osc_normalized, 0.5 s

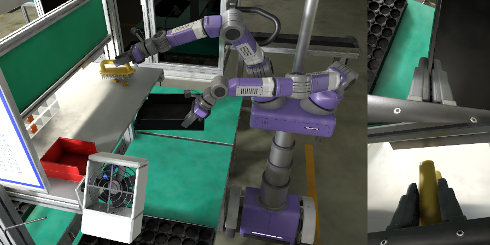R 235 -788 610, 19 -90 -39, -98 -21 0, 30. L 382 -447 428, 10 -60 -79, -98 -17 0, 7. Camera 1401 -167 1234, -77 -22 -60, -25 97 -3

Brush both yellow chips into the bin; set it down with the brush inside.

[-0.189, -0.098, -0.005, -0.005, -0.008, 0.519, 1.00, -0.061, -0.019, 0.115, 0.000, 0.000, 0.000, 1.00]
